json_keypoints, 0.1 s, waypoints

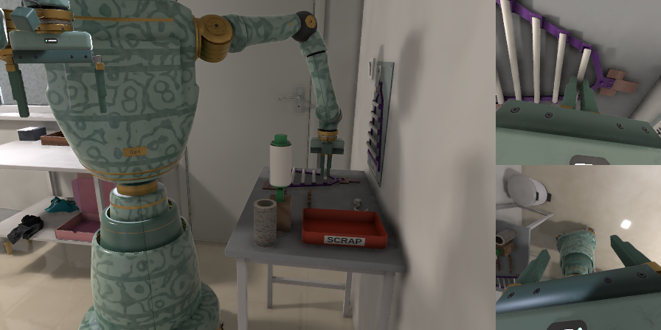R 427 -112 339, 0 0 -100, 0 -100 0, 110. L 108 625 31, 0 -1 -100, 52 86 -1, 8. Base. Camera 1089 -22 416, -90 33 -30, 35 94 -1
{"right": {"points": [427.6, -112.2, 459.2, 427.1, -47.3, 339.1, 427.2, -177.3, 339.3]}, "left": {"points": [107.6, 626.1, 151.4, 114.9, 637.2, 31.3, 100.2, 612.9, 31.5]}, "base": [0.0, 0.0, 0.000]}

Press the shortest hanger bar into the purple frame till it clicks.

{"right": {"points": [426.6, -112.4, 459.3, 426.4, -47.4, 339.3, 426.5, -177.4, 339.3]}, "left": {"points": [106.1, 626.3, 141.4, 111.9, 634.1, 21.3, 101.5, 616.6, 21.4]}, "base": [0.0, 0.4, -0.001]}
